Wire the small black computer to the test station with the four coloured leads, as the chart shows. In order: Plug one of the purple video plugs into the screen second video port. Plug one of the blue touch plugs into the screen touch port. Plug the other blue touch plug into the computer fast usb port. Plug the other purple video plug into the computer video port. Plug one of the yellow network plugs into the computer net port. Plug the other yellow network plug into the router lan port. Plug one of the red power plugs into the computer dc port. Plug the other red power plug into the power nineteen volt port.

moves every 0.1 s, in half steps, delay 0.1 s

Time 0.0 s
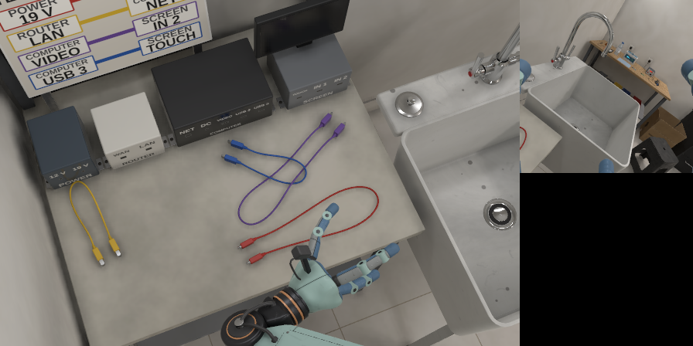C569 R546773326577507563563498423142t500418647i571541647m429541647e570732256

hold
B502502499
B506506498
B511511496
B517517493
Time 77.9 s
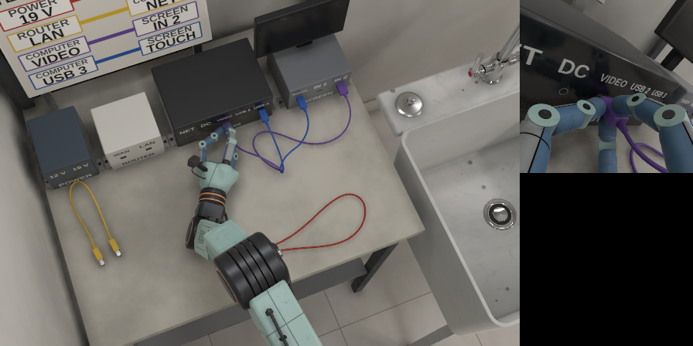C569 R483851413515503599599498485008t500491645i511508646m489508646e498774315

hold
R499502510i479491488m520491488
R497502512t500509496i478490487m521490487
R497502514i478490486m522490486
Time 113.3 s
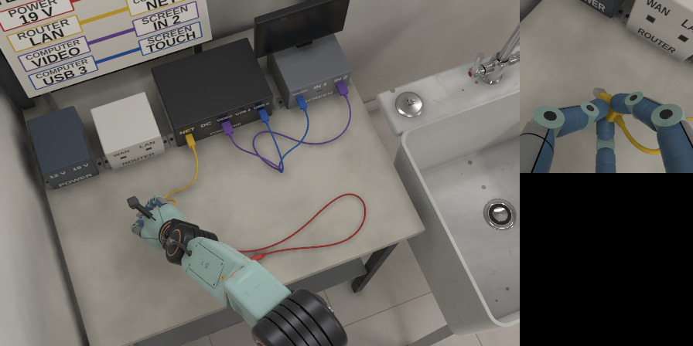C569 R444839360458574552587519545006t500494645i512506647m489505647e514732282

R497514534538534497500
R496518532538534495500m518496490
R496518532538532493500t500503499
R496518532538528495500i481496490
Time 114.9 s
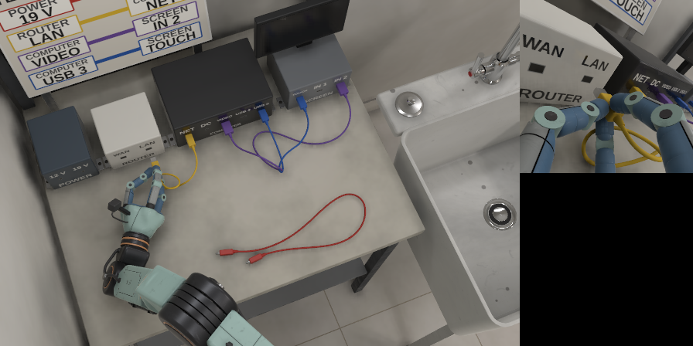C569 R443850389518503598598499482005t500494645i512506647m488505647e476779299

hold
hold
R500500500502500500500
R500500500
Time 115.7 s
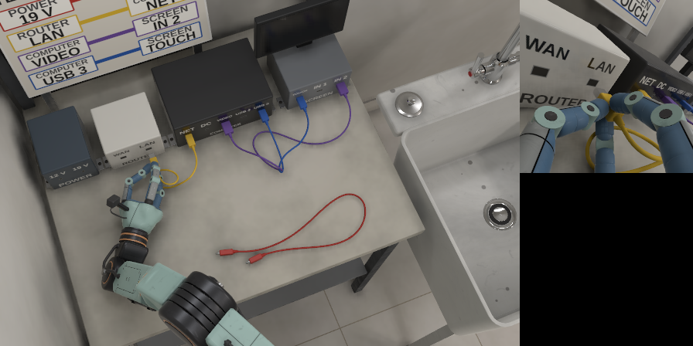C569 R442850390518503598598499482005t500494645i512505647m488505647e476780299

R495500508t500509495
R497498508
R497500508
R497500508
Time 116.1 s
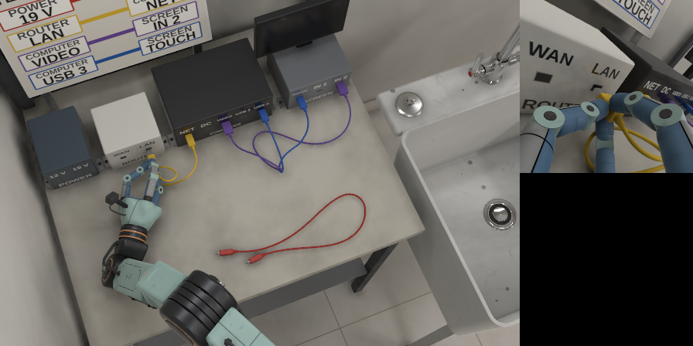C569 R441850392516503599599499484005t500494645i512505647m489505646e476781300

R495500510500502500500
R495500510
R499500510500494500500
R503500512500488500500
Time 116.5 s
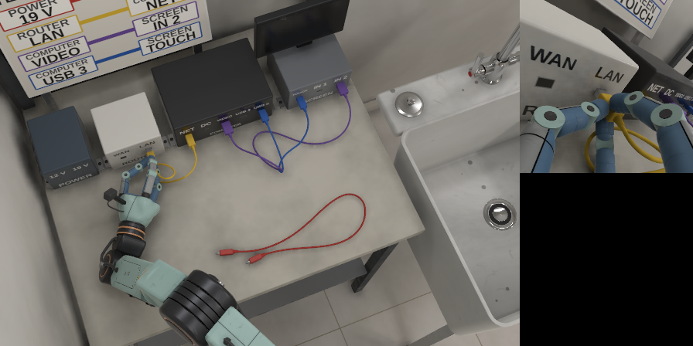C569 R440850394517503599599499483005t500494645i512505647m489505646e476782300

R501500512500494500500
R497500510500504500500
hold
hold
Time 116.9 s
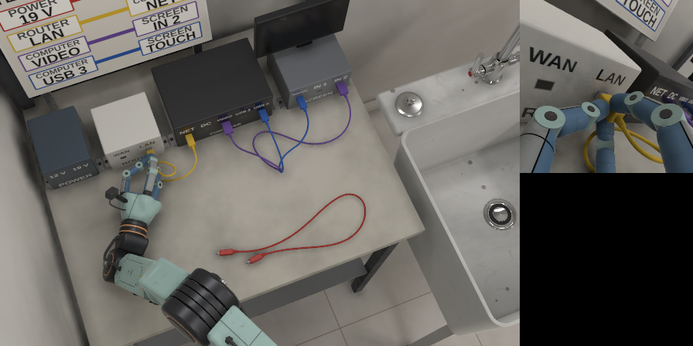C569 R440850395515503599599499485005t500495644i512505647m489505646e477782301

hold
R499500510t500511494i479489487m521489487
R497502512i478489486
R497502514t500511493m522489486
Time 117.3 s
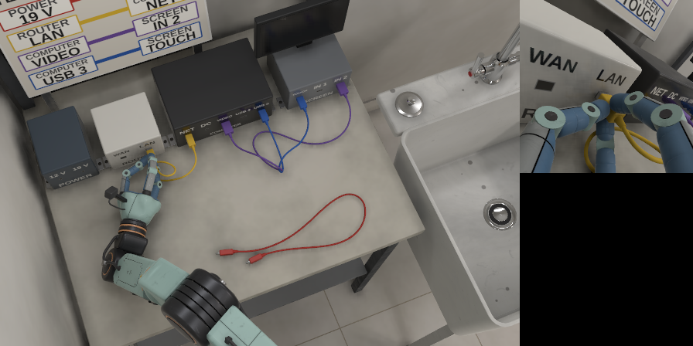C569 R440850395515503599599499485004t500495644i512506647m489505646e477782301

R497502514
R499502516t500510494
hold
R499500516
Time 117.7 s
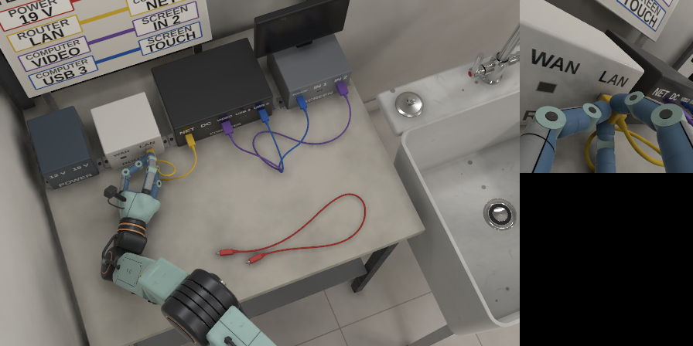C569 R440850396515502599599499485003t500497643i512506647m489505646e477783301

R499498518
R499500518
hold
R499500516
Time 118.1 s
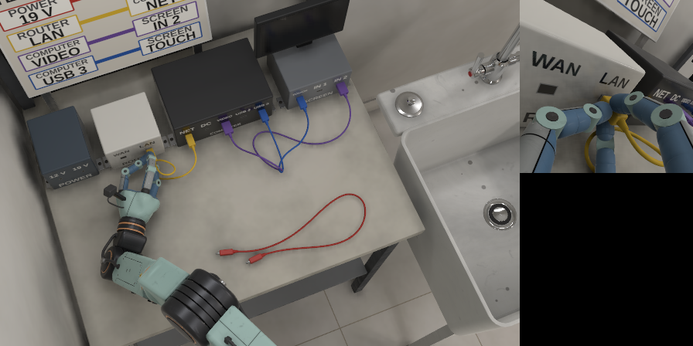C569 R439850397515503599599499485003t500497643i512505646m489505646e477784301

hold
hold
R494498506496500498500
R490496503490500497500t500502498i484492491m516493491
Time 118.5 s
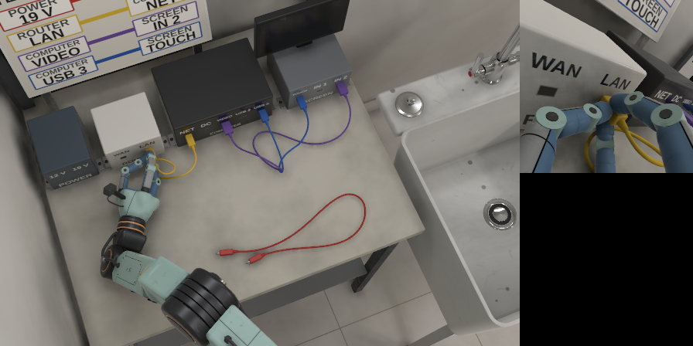C569 R439850397515503599599499485003t500497643i512505646m489505646e477784301

R492496503t500492502i496499497m504499497
Rt500484504i504503500m496504500
R496498502t500484504i505504500m495505500
R498498500t500490502i506504500m496504500
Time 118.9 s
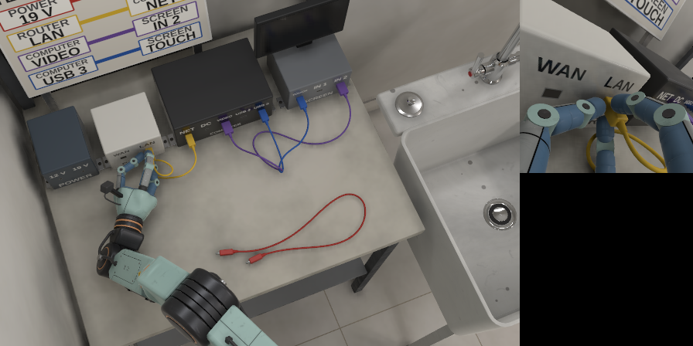C569 R438850397515507599599497485013t500487645i513507646m486507646e477782301

R499496492496500498500i503503500m496503500
R499496484490500497500t500496501i501501500m499501500
R498494472486500495500
R497490464481500491500
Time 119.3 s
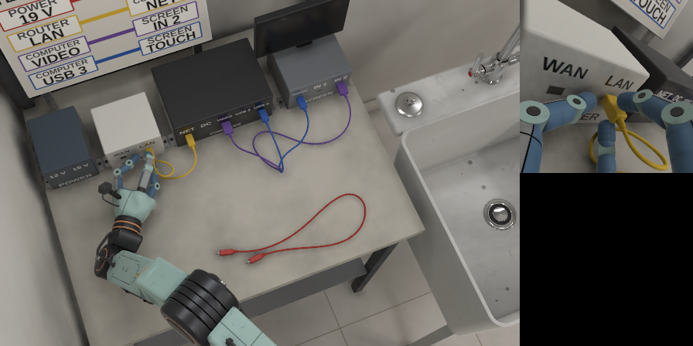C569 R438850395515512598599495485024t500480646i517510646m482510646e477780300

R496478472475500490500
R499464482469500488500
R501444482467500488500i501500500
R504430478469500492500
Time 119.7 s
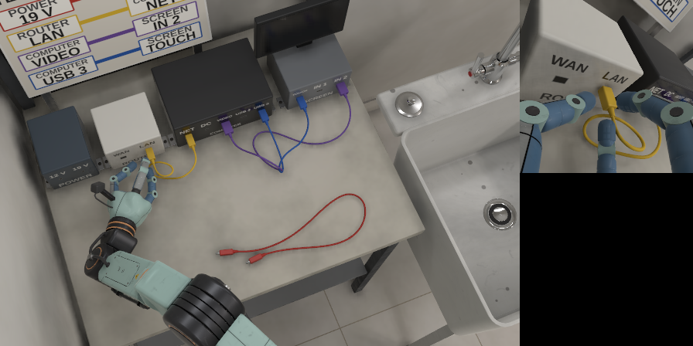C569 R437844389516529594598484488024t500480646i517510646m483510646e480769295

R514448479475500514500
R525474482483502537500
R531486486486508557500
R533488483487516569500
